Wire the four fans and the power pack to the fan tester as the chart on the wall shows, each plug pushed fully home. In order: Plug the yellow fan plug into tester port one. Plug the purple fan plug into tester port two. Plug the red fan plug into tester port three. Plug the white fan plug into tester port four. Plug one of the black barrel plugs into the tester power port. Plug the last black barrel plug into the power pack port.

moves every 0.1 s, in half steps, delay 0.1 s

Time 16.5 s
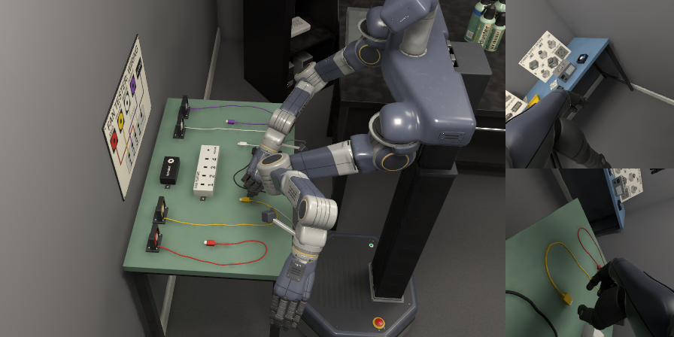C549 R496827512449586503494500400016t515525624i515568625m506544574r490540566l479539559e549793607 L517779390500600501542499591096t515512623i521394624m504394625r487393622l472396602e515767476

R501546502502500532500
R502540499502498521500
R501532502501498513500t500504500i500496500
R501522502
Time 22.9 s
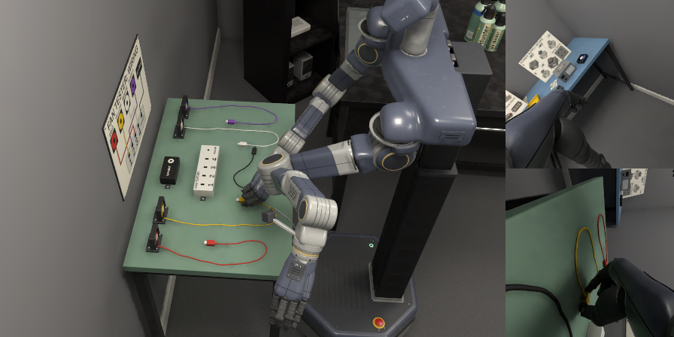C549 R492840512429570505492499400008t515530625i515562626m507544574r490540566l478539559e564803603 L517779390500600501542499591096t515512623i521394624m504394625r487393622l472396602e515767476

R502504504t500501500i501492499
Rt501506498i502490497
Rt501511496i502486495m500500497r500500497l501500498
Rt502516495i503482493
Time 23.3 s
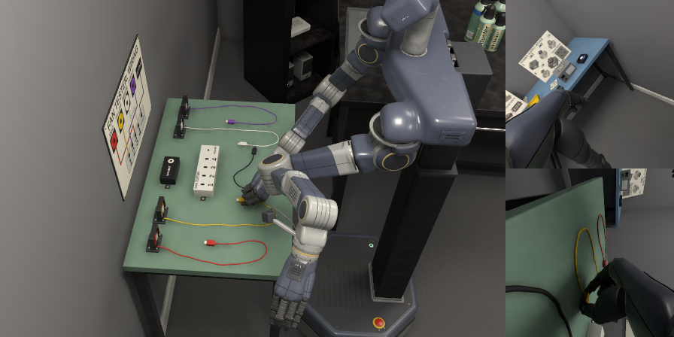C549 R492840511429570505492499400005t515532625i515559627m507544574r490540566l478539559e565803603 L517779390500600501542499591096t515512623i521394624m504394625r487393622l472396602e515767476

Rm500500497l501500497
R502502504m500500497r500500497
R500492504499504498500m500500497l501500498
R498478505496506495500m500500497r500500497l500500498
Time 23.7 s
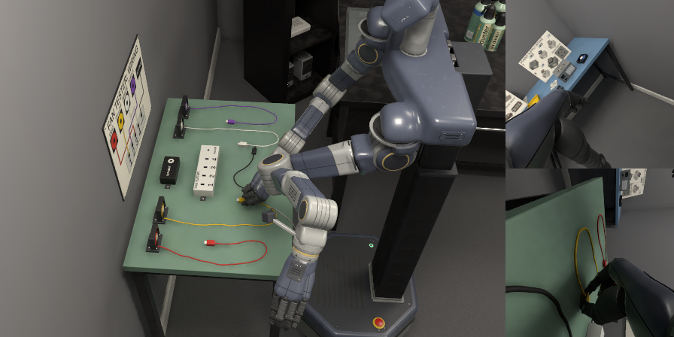C549 R492840511429570505492499400004t515533624i516559626m507544570r490540563l479539556e565803603 L517779390500600501542499591096t515512623i521394624m504394625r487393622l472396602e515767476

R497470503489510489500t501512496i502485495m500500497r500501497l500500498
R497468503480516484500t501508498i502489497m500500497l500500498
R494468502477520481500t501507498i502491497m500500497r500501498l500501498
R493466505477522481500r500501499
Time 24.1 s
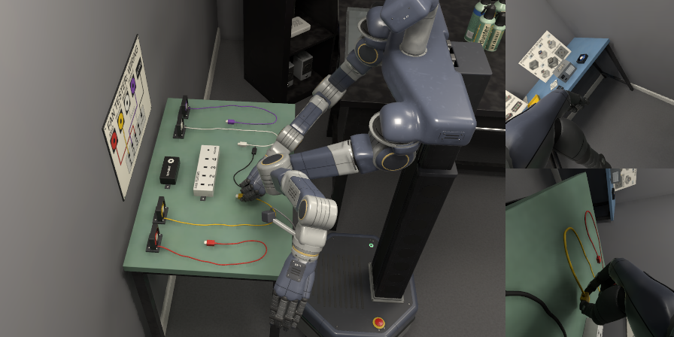C549 R491835512435576504484492402004t515532624i516558626m507544567r490540559l479540554e565803603 L517779390500600501542499591096t515512623i521394624m504394625r487393622l472396602e515767476

R493468505477522481500t501508498i501491497l500501499
R492468506477522481500r500502499
R490468506477522481500
R488470507475522482500
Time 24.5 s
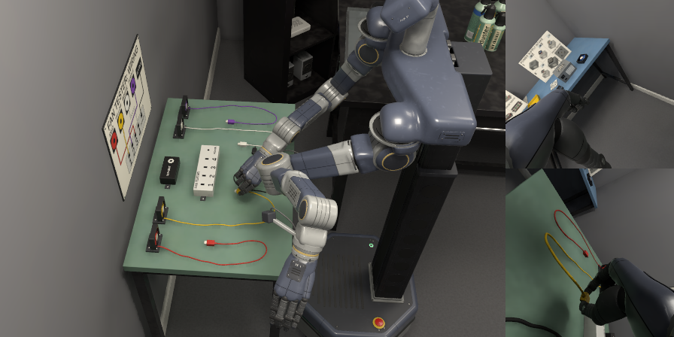C549 R489828513448585500465479409005t515532624i516558626m507544565r490541558l478541552e566805600 L517779390500600501542499591096t515512623i521394624m504394625r487393622l472396602e515767476

R486472508475522482500
R486472508477520481500
R484472509477520481500
R480474510475522482500
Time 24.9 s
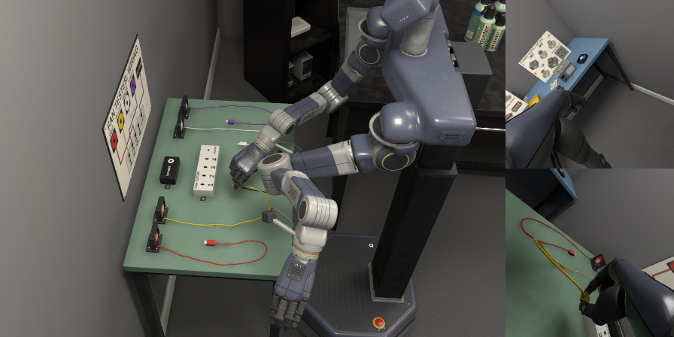C549 R486823514460591491447470421005t515532624i516558626m507544565r490543557l478541552e565805598 L517779390500600501542499591096t515512623i521394624m504394625r487393622l472396602e515767476

R479478511477522481500
R477480512477520481500
R475482513475522482500
R475486513477522481500
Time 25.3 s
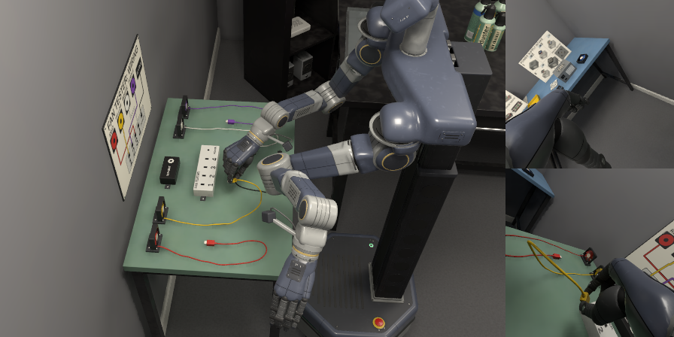C549 R482818515472594480431466437005t515532624i516558626m507544565r490543557l478541552e563805597 L517779390500600501542499591096t515512623i521394624m504394625r487393622l472396602e515767476

R474488515477522481500
R472490516475522482500
R473494513475520482500
R474496515477520481500
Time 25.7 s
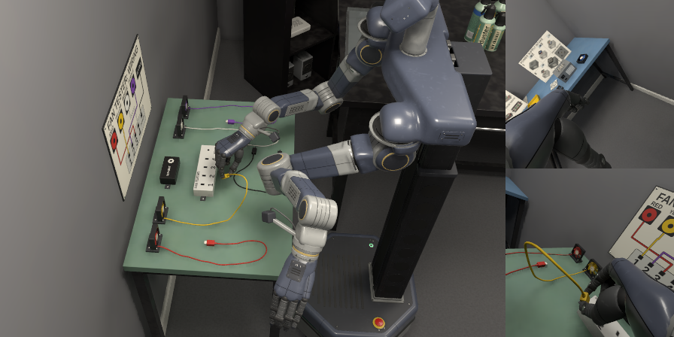C549 R476815518481592467416467456005t515532624i516558626m507544565r490543557l478541552e561804596 L517779390500600501542499591096t515512623i521394624m504394625r487393622l472396602e515767476

R472498516477522481500
R474500515477522481500
R474500515477522481500
R471502514477522481500
